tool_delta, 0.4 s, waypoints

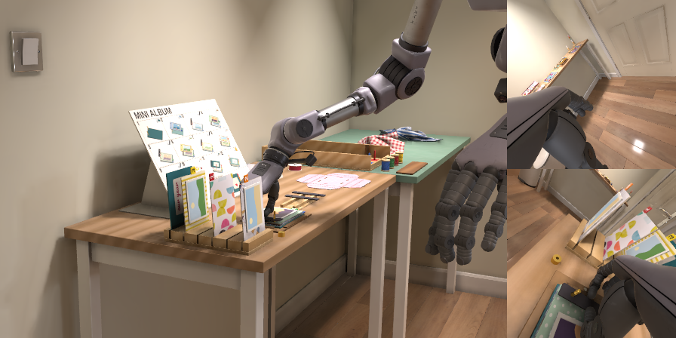R 21 420 1543, -7 99 9, -62 3 -79, 5, tips 15 31 109, 22 58 110, 5 45 65, -12 42 57, -28 39 52. L 241 200 665, 0 100 0, 88 0 48, 96, tips 15 12 123, 26 -105 124, 5 -106 125, -16 -106 122, -40 -102 103. Base. Camera 439, 0 19 98, 100 -1 0

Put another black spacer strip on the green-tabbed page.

R500500502500498500501t500499500i500501500m500500500r500500500l500500500 L500500500 B500500500
